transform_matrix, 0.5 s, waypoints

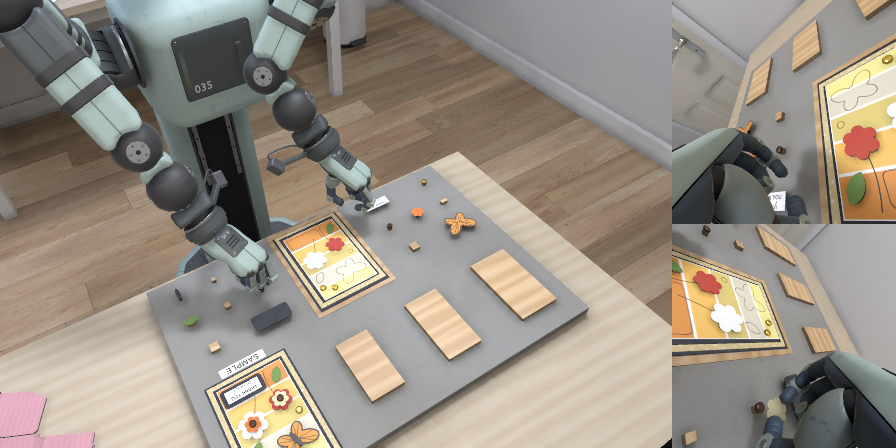R 485 -123 847, 0 0 -100, 87 50 0, 7, tips 14 25 90, 15 52 91, 5 36 58, -8 35 51. L 432 90 851, 0 0 -100, -82 -58 0, 12, tips 14 -21 90, 15 -55 91, 5 -37 62, -8 -34 55. Base. Camera 1006 -243 1516, -61 32 -73, 51 86 -5
right matrix: -0.499 0.867 -0.001 0.485 0.867 0.499 0.000 -0.123 0.000 -0.001 -1.000 0.847; gripper: 0.007; thumb: 0.014 0.025 0.090; index: 0.015 0.052 0.091; middle: 0.005 0.036 0.058; ring: -0.008 0.035 0.051
left matrix: 0.577 -0.817 -0.002 0.432 -0.817 -0.577 0.000 0.090 -0.001 0.002 -1.000 0.851; gripper: 0.012; thumb: 0.014 -0.021 0.090; index: 0.015 -0.055 0.091; middle: 0.005 -0.037 0.062; ring: -0.008 -0.034 0.055
base: 0.000 0.000 0.000

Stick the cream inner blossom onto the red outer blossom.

right matrix: -0.496 0.868 0.000 0.471 0.868 0.496 -0.001 -0.009 0.000 0.000 -1.000 0.847; gripper: 0.005; index: 0.015 0.050 0.090
left matrix: 0.214 -0.977 -0.003 0.431 -0.977 -0.214 -0.008 0.148 0.007 0.005 -1.000 0.851; gripper: 0.008; thumb: 0.014 -0.024 0.090; index: 0.015 -0.053 0.091; middle: 0.005 -0.037 0.063; ring: -0.008 -0.034 0.054
